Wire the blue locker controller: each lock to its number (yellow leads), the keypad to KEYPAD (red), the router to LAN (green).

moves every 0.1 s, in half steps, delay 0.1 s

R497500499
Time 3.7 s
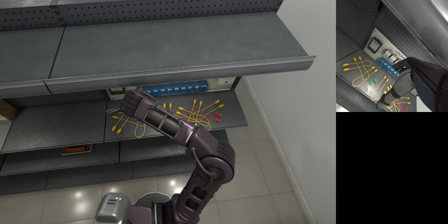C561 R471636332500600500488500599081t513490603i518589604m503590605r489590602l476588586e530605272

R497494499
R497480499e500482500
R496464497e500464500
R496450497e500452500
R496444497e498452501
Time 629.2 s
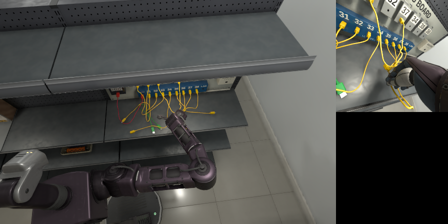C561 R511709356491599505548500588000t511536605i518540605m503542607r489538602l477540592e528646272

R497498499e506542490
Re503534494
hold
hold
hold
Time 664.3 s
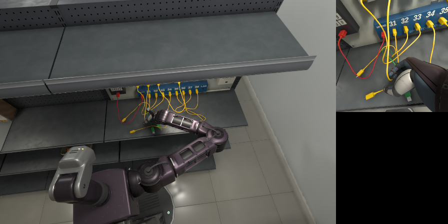C561 R463716358426565483521547586025t512521604i517558605m503558605r489559602l477560592e550666310

R387494487519478501500
R387492487520478499500
R385494483521478496500e419518578
R378496473521478493500i500497500m500495500
R369498460520474490500m500490499
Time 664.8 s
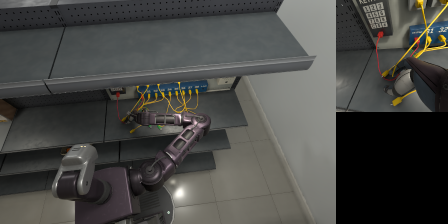C561 R439713359429569483506530595034t512521604i517566606m504568605r489559602l477560592e535670329

R352500446518470486500i501488499m500485499
R484496486502500499500i502481499m500480500e513500491 B500500500
Ri504475499m502472500
Ri504473498m502472499 B500501501
R514518470483490511500i504470497m503469499 B500500499
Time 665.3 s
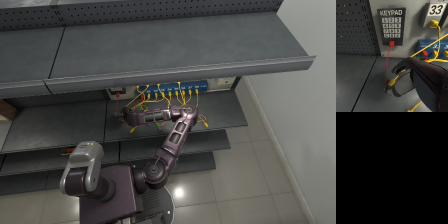C561 R429709362436577496511515598041t512521604i513572605m501577604r489559602l477560592e519670340

Ri504469496m503466498
R474490493506500495500i503471494m502469496 B500500501
Rm501475495
Ri501485495
R471506475496492502500i501489496
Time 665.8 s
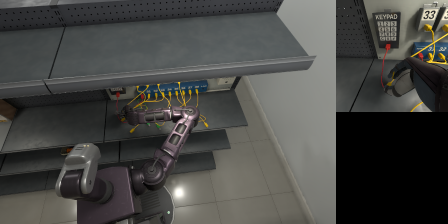C561 R432708364437577499514513598021t512521604i517550604m503559604r489559602l477560592e522670339

R475504470i501492497m501480496
R474504471i500495498
R472504476i500497499m501482497
R473504478i500498499
R476504479i500499500m501483497
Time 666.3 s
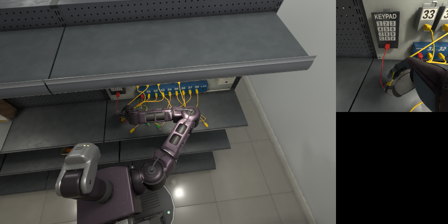C561 R433708364436577498514514598020t512521604i518550604m504557605r489559602l477560592e523670338

R477504478i501500500m500482497
R480504479i501501500
R481502481i501501500m499482496
Ri500501500
R482502482t500490500i501513500m499493499r500510500l501508500
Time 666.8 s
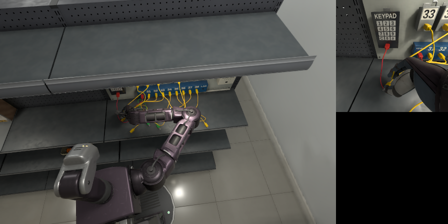C561 R433708364436577498513514598022t512521604i518554605m504558605r489559602l477560592e523670338

R485500483i501515500m500496500
R491498482i502516499m501497500l500507500
R500496487i502512499m500494500l500504500
R509494491m500492500
R515492494496498502500
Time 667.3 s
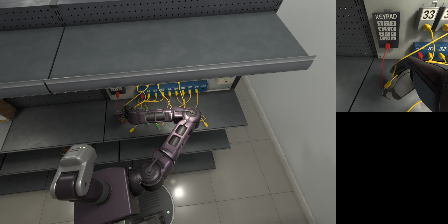C561 R434707363436577496511514598045t512511604i517571605m503566605r489568602l477570592e526669336

R519490497498498501500m500492500
R521488498502496499500m500494500
R522486500504494498500i501500500m501497499
R521484501507490496500i500498501m501500500e524482481
R519482501510486493500i499496501m501502500
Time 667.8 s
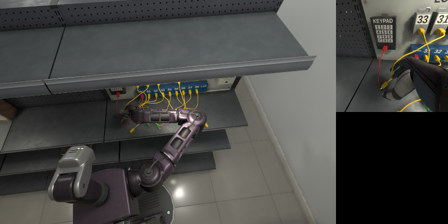C561 R438704363436577495508513599044t512511604i519573604m503560605r489568602l477570592e530668333

R518482500513480491500i499496501m500505500
R515482499516478492500i499497500m499506500
R512482498518476491500i499498500m499505500
R510482497520474490500
R510480497520472490500m500502500
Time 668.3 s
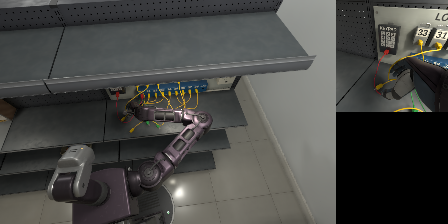C561 R443700363443582495491500600044t512511604i518568605m503567605r489568602l477570592e536664328

R507482496518476491500
R505484497516478492500
R504488498511484492500
R504490498508488494500
R501494497505492497500
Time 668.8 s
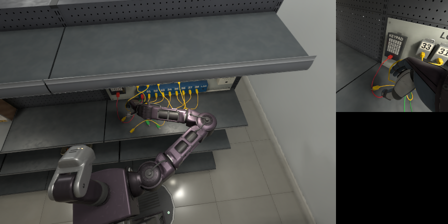C561 R445696363451587496471488595045t512511604i517568605m503568605r489568602l477570592e539662325

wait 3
Ri501500500
hold
R498498496
hold
R498500496
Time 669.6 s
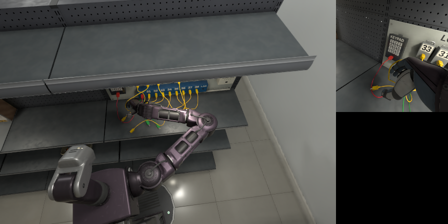C561 R445696363451587496470487594045t512511604i518568605m503568605r489568602l477570592e540662325

R498500496
hold
Ri499500500
R498496496500498500500t500505500i499495500m500495500r500495500l500496500
R502492495501494502500
R506486490501488502500t500505500i500495500m500495500r500495500l500496500
R512482485500482504500t500504500i500495500m500495500r500495500l500496500
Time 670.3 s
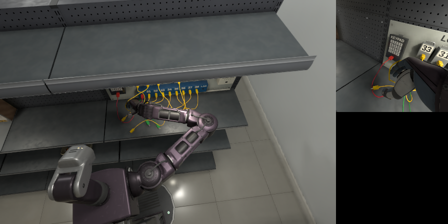C561 R446695363450587495468487594038t512514604i517565605m503565605r489565602l477567592e540661324

R516476478498476505500t500504500l500496500
R520470474499470507500t500502500i500498500m500499500r500494500l500493500
R523468470501466506500t501508499i501495499m500498499r500494500l499493500
R524470467501464506500t500502500i501498500r500495500l500494500
R524474465500464504500t501508498i501494499m500496499r500497500
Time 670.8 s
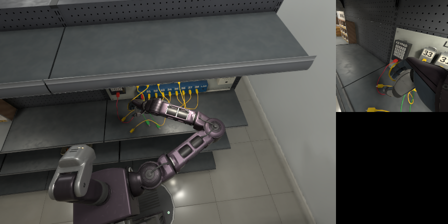C561 R451689358448584484450485585029t513519604i517561605m503560605r489557602l477559592e546660316

R523476458500464504500t500497500i501499500m500500501r500504500l500504500
R524480451500462504500i502498500r500505500
R522480443499462503500
R520482438501464502500i504494500
R513482434501466502500i505491500m503495499
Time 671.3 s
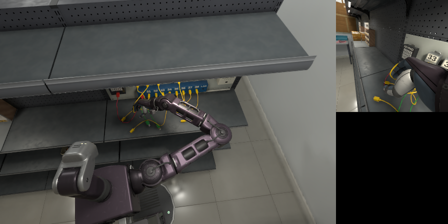C561 R461685352452581467427484567034t513519604i513567606m501565607r489560602l477561592e551660308

R507482435502468504500i507488499m504492498
R500482435504472503500i507485498m505490497
R494482436504478500500i508482498m505487497
R488482438504482500500i508480498m505485497
Ri508478497m506484496
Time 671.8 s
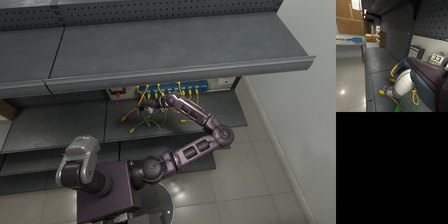C561 R466685349456580460420484558038t513519604i512570605m500568606r489560602l477561592e553660305

R481484442i508476496m506482495
Ri508475496m506481495
Ri508474495m506480495
Ri507473494m505480495
R484484447i507474493m505480494
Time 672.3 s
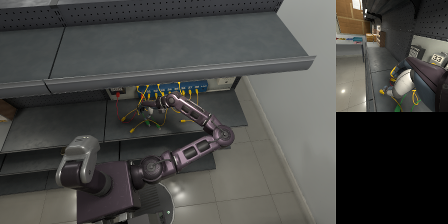C561 R466685349456580460420484557034t513519604i513566606m501564606r489560602l477561592e553660305

R490492467i506474493
R494498488i505476492m504482494
R493498483i503479493
R492494475m500491497
Ri500490496m500497499
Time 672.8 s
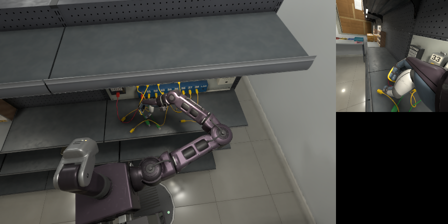C561 R467686352457581460418483555018t513519604i519549603m507549601r489560602l477561592e551661308

R491490466i501494497m500500501
Ri501497498m500504502
R492492472i501499499m499506503
R494496488i501500500m499507504
R494500501i501500500m499507504
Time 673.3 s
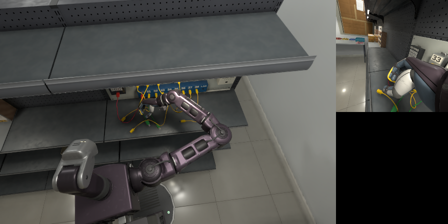C561 R467686353457581460417482554019t513519604i520551603m506550602r489560602l477561592e551661309

R497504511i501500500m498507504
R499506519i501499500m497508503
R499508521i500500499m496508502
R500506518i500501500
R499506512i499503501m499500500
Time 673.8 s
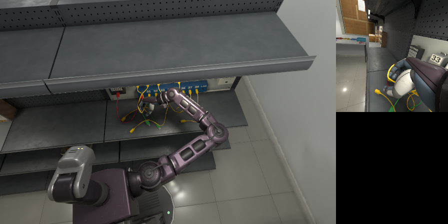C561 R467687357457581459416482552026t513519604i520554604m503561606r489560602l477561592e548662314

R500502504i498505501m501498499
hold
Ri498503500
hold
hold
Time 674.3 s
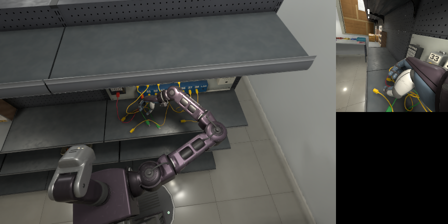C561 R467688358458581459416482552028t513519604i518559605m503560605r489560602l477561592e547662315

hold
hold
R497494499
R497490499
R498482501
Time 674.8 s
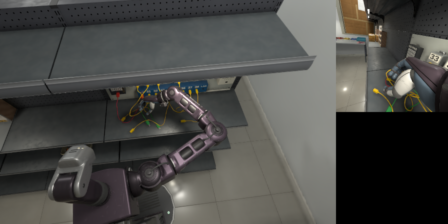C561 R467688358458581459416483552029t513519604i518560605m503560605r489560602l477561592e547662315

R499476503
R501468502
R501464502
R504460503
R504460503497496504500e495486503
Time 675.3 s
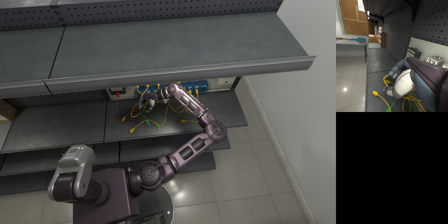C561 R468681359458581459416483552029t513519604i518560605m503560605r489560602l477561592e547661315

R503460501497492508500
R504464500497492511500
R504468500497492511500
R504470500496492509500
R502478499497494506500
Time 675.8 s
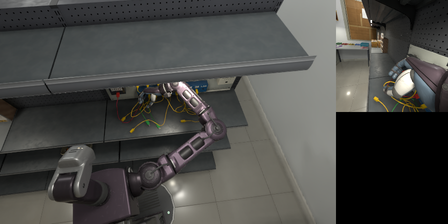C561 R470671360455576454415478547029t513519604i518560605m503560605r489560602l477561592e546658317

R501484497498496505500
R499492498499498503500
hold
hold
R486502494499500498500t500499500i500501500r500499500l500499500
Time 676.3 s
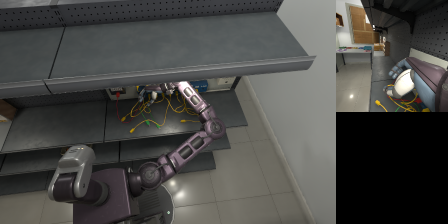C561 R470668360454574452414476545029t513519604i518560605m503560605r489560602l477561592e545658318

R474508489499500494500t500504500i500498500m500499500
R458516484497500490500t500502500i500499500
R445520481497502486500t500505500i500497500m500498500
R426528475495500482500t500499500i500501500m500500501
R415532470495500478500i500500501m500500501e470484534
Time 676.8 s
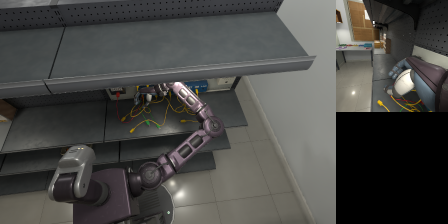C561 R463671357458576451413482546025t513521604i518558605m503559605r489559602l477561592e543658320

R406536466494500476500m500501500
R406534466494502476500m500500499
R406534467495502478500i500500499
R408536467496502479500
R408536467499502480500e430474548
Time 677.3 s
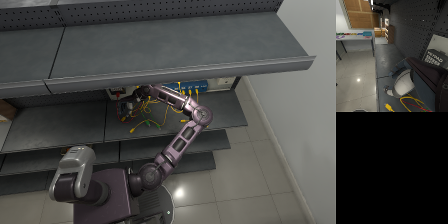C561 R439681348475581447412504547026t513520604i518558605m503559605r489559602l477561592e529653334

R409536464501502484500e430474543
R407536465506504486500e424472540
R409536464510506488500e421474534
R412534465514508493500e420470528
R411534463517508498500e417468523
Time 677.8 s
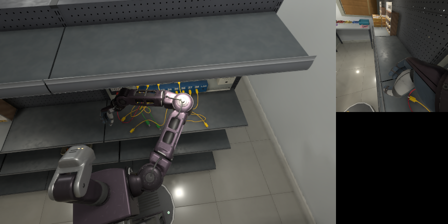C561 R417691340485585450414514550027t513520604i518559605m503559605r489559602l477561592e508646344

R411534463521508501500
R410534461523508501500
R413534462526510502500
R413536462527510504500
R422530466524508503500
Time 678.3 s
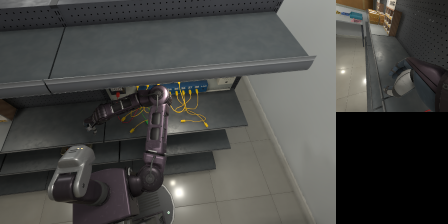C561 R395700332482593469418503557027t513520604i518559605m503559605r489559602l477561592e483642347

R432524472520508503500
R449518479515506503500
R464514483510504502500
R479506490507502501500
hold
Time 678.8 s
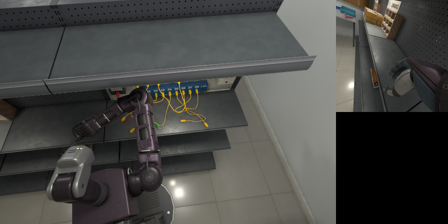C561 R381705327479596482421494561027t513520604i518559605m503559605r489559602l477561592e469646347

R499500498
hold
hold
hold
hold
B499494500
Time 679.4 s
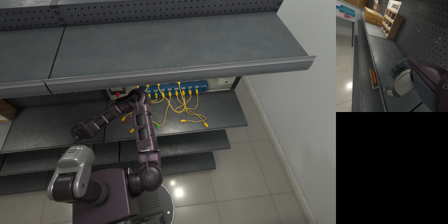C561 R381706327479596484421493561027t513520604i518559605m503559605r489559602l477561592e468647347

B497484500
B495471500
B493460499
B491452499
B490445500
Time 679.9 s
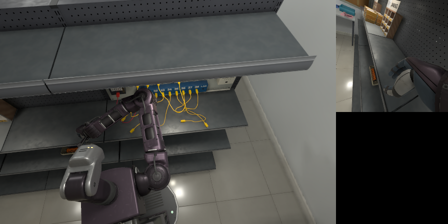C561 R390706328479596484421493561027t513520604i518559605m503559605r489559602l477561592e479647348

B490441500
B490440500
B489442500
B490445500
B492452499
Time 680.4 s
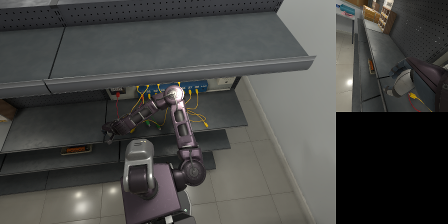C561 R422706331479596484421493561027t513520604i518559605m503559605r489559602l477561592e510647351

B493460499
B495471500
B497483500
hold
hold
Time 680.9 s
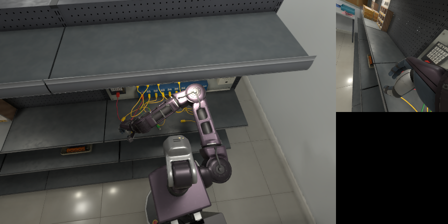C561 R443706333478596484421493561027t513520604i518559605m503559605r489559602l477561592e529647353

hold
hold
hold
hold
hold
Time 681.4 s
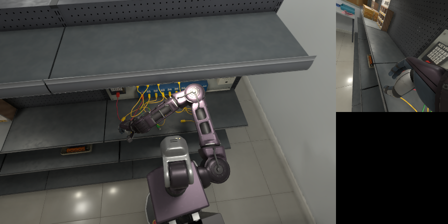C561 R441706333479596484421493561027t513520604i518559605m503559605r489559602l477561592e529647353

hold
R499508498
R503516501
R506528503
R510536506
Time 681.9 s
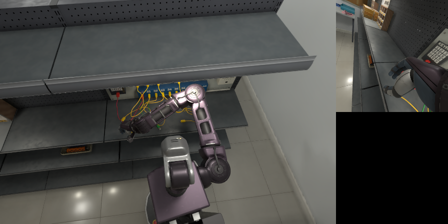C561 R442707333479596484421493561027t513520604i518559605m503559605r489559602l477561592e529648354

R513546511
R514552518
R514552527
R515546533e520526503
R514536536e514516502
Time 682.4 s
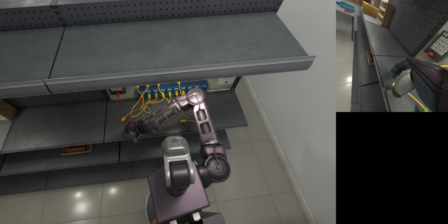C561 R445720338479596483421493561027t513520604i518559605m503559605r489559602l477561592e534659355

R511528535
R507518526
R505516518
R503506510
hold
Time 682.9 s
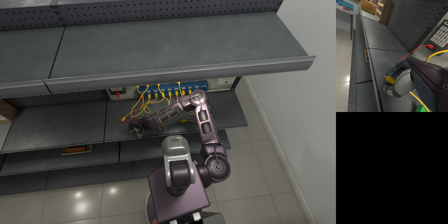C561 R448726345479596483421493561027t513520604i518559605m503559605r489559602l477561592e536661356

R499500498
hold
hold
R492500502500498500500
R486500507500496500500
R481504512500494500500
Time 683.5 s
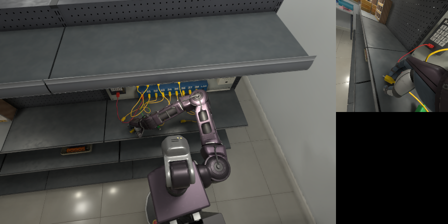C561 R447726347479596483421493560027t513520604i518559605m503559605r489559602l477561592e537661356

R481506512500492500500
R485510510
R488514506502496499500
R492518502
R496518500
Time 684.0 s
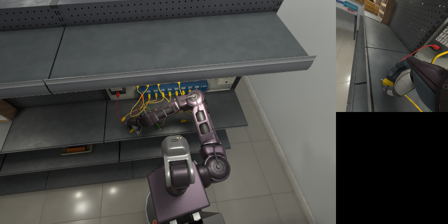C561 R444729350480596483418493556027t513520604i518559605m503559605r489559602l477561592e533661355

R499518498
R499514498
R499508498
R498504496
hold
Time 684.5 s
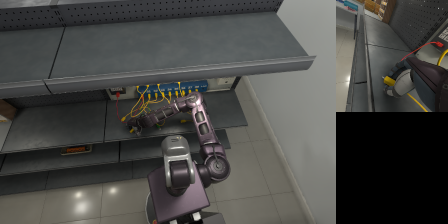C561 R444732350480596483418493556027t513520604i518559605m503559605r489559602l477561592e532664355

hold
Rt500504500i500499500m500499500r500495500l500495500
Rt501511498i500495499m500497499
Rt501517496i500492499m500495499
Rt501515496i500492498m500495499r500497500l500498500
Rt501510497i500494499m500496500r500496500l500497500
Ri499492498m500496500r500495500l500497500
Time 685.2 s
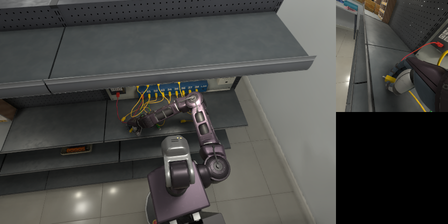C561 R443732350480597483418493556010t513531602i518554604m503555604r490555602l477556592e532664355

Rt501508497i499491498m500496499l500497500
Rt501509497m500496499l500498500
Rt501510497i500491498m500496499l500498500
Rr500499501
Rt501512496i500491497m500496499l500498500
